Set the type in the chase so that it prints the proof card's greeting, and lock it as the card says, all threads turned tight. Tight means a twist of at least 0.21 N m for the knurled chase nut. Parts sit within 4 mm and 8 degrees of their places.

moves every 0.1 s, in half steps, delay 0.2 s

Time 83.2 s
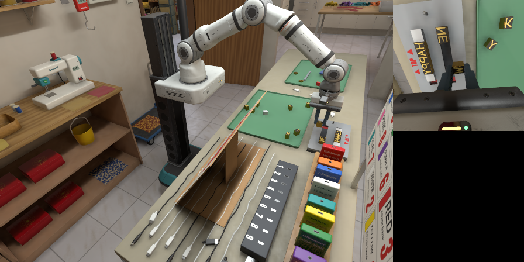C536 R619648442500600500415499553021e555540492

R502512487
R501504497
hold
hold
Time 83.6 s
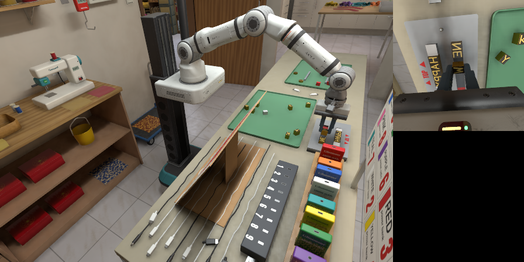C536 R621651435500600500415500553021e556549486

R500508500
R500520500
R499524498
R499518498
R497514499
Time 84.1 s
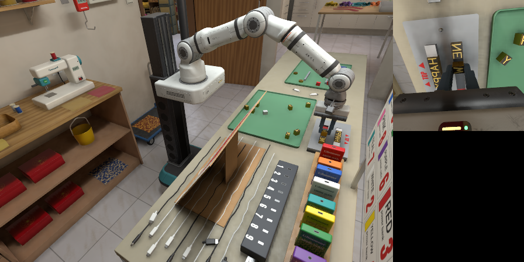C536 R621653435500600500415500553021e557550486

R497514499
R499512498
R498506497
R498502497
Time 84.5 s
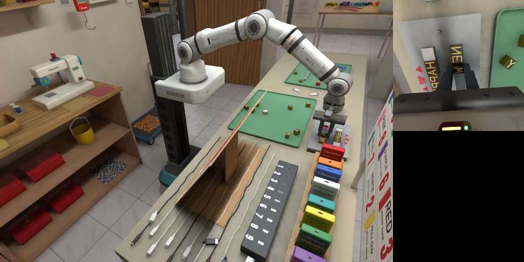C536 R620657434500600500415500553021e557552485

hold
hold
hold
R500500500500500500513
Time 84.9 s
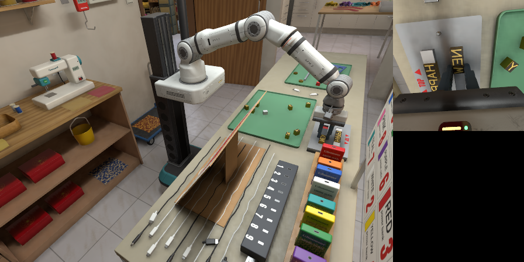C536 R620658434500600500415500553021e557553485

hold
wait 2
R498498501
hold
R498492501
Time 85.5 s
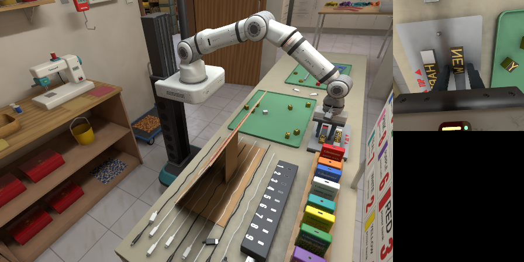C536 R620658434500600500415500553034e557553485

R498480504
R486468520500496500500
R467460546500490500500
R448464573500482500500
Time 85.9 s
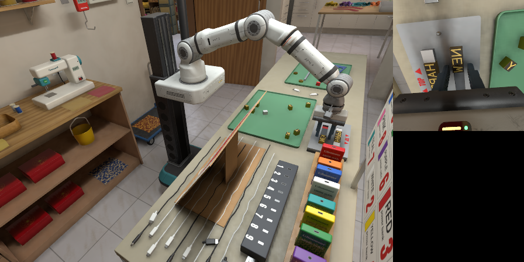C536 R620656434500600500415500553034e557552485

R434478593500476500500
R426494602500474500500
R424500606500472500500
R422500607500472500500
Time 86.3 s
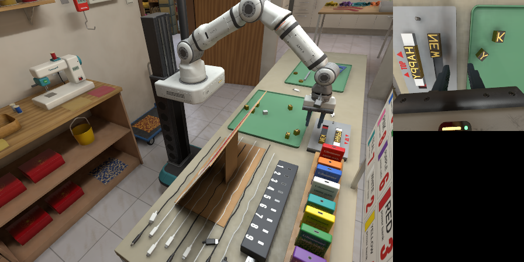C536 R610650447500600500410500543034e552534492

R422500607501472502500
R424500606501472502500
R424502606501472502500
R428506601501474502500
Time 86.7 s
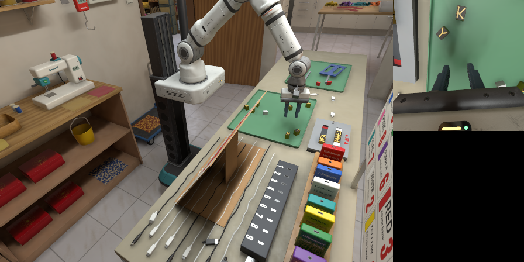C536 R594650469501600500403501524034e545519502

R434512593501476502500
R450516569501480502500
R469520542501486502500
R486518520
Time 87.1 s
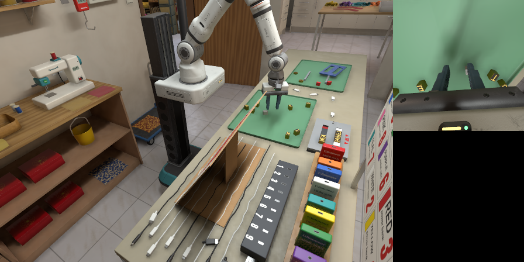C536 R579651489500600499400500506034e540510512

hold
hold
hold
hold
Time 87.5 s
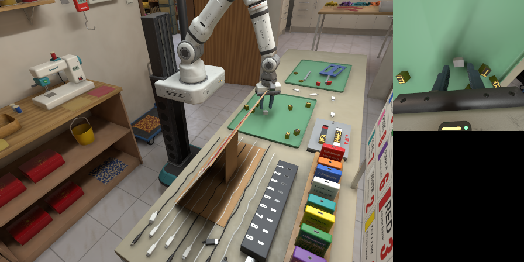C536 R575654495500600500400500499034e541510513

R499512498
R497522499
R499528498
R500524500
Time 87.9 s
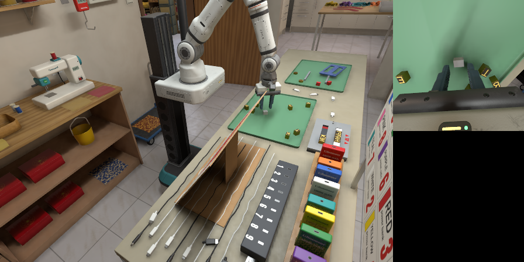C536 R575655495500600500400500500034e542511513

R500516500
hold
hold
R500500500501500497482
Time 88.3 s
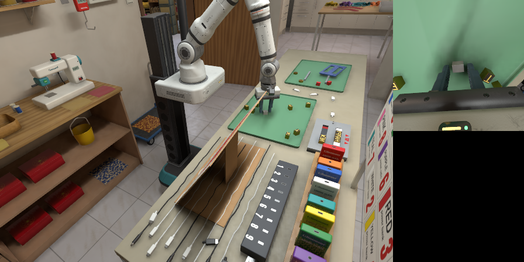C536 R575660495500600500400500500034e545514511

hold
R500500500500500500500
hold
hold
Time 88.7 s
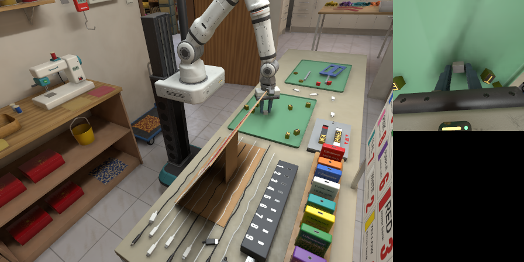C536 R575660495501600500400501500023e545514511

hold
R500486500500500500494
R504470495
R516446479500506500500
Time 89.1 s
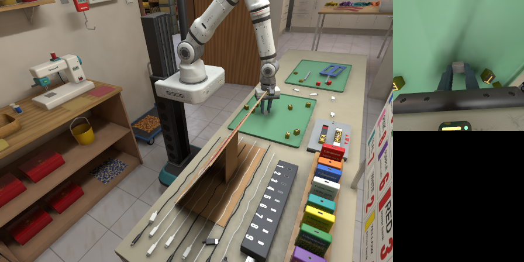C536 R575660495500600500400500499021e545514511

R533436457500514500500
R559450430500522500500
R574474409500526500500
R584492399500526500500
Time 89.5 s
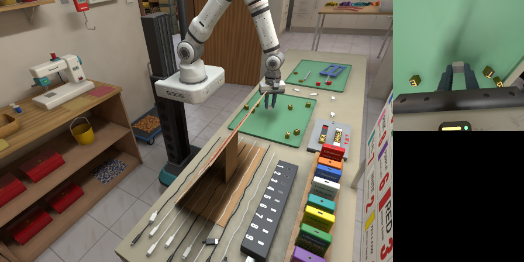C536 R579649489500600500400500506021e540510512

R583496397500526500500
R584498399499528498500
R584500399499528498500
R584500399499528498500
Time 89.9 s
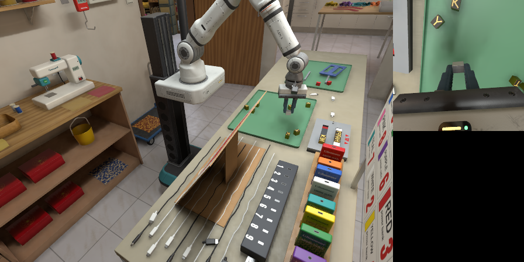C536 R597647469500600501403500524021e544517504

R582502400497528499500
R576506408497526499500
R567512421500522500500
R546516445499516498500
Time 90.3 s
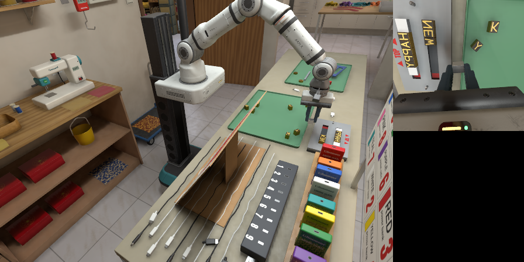C536 R614647448500600500410500543021e552532494

R525520469499510498500
R510512489
hold
hold
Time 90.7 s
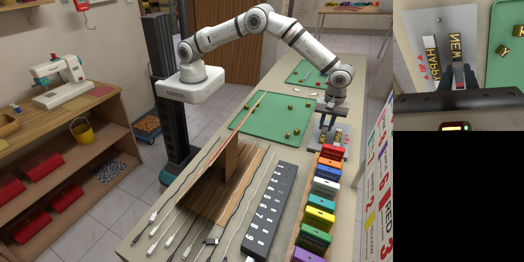C536 R622651438500600500415500552021e557547488

hold
hold
R500510500
R499520498
R497524499
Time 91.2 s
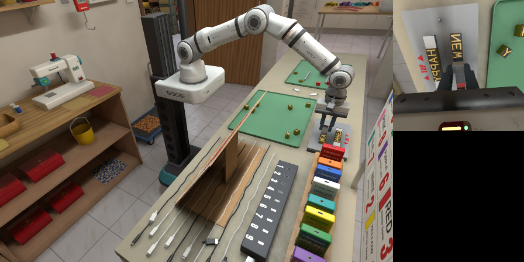C536 R623651438500600500415500552021e558548488

R497520499
R497516499
R499514498
R498510497
